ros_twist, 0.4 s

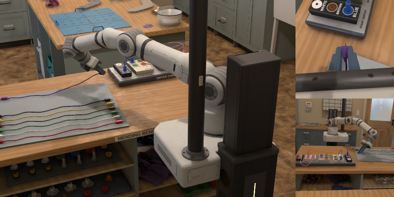R 768 239 86, 24 -63 -74, -93 -36 0, 11. Base. Camera -1238 728 937, 85 -30 -44, -35 -94 -2

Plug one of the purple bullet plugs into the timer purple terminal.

twist: {linear: {x: -0.085, y: -0.114, z: 0.190}, angular: {x: 0.51, y: 0.12, z: -0.55}}
gripper: {position: 0.000}
cmd_vel: {linear: {x: 0.000, y: 0.000}, angular: {z: 0.000}}
